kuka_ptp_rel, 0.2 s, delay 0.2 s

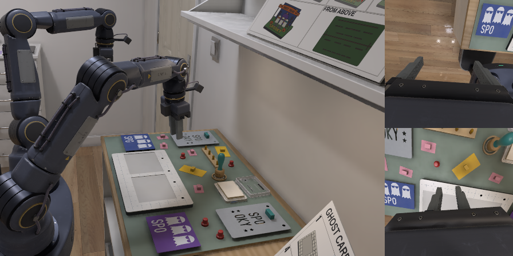R joints -35 46 5 62 -22 79 28, 517 69 132, 11 4 -99, 25 -97 -1, 28. L joints 22 -3 -1 81 -18 93 -25, 331 444 223, 0 0 -100, 0 -100 0, 110. Torso joints 421. Base. Camera 185 -1009 626, 31 87 -39, 95 -31 7

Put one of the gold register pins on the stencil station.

R: PTP_REL {A1 2.61, A2 6.52, A3 0.55, A4 -8.91, A5 -0.90, A6 -1.40, A7 -7.90}
R: GRIP(23.9)
